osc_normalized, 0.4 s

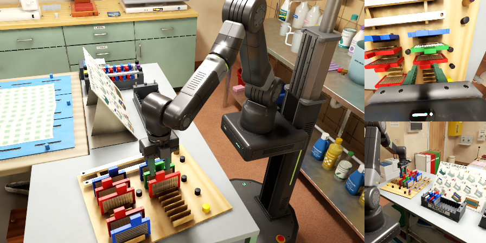R 560 245 960, 0 0 -100, -99 -15 0, 42. Base. Camera 730 931 1630, -27 -78 -57, -95 31 3

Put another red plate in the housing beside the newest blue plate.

[0.001, -0.001, -0.120, 0.012, 0.003, 0.000, 0.96, 0.000, 0.000, 0.000]
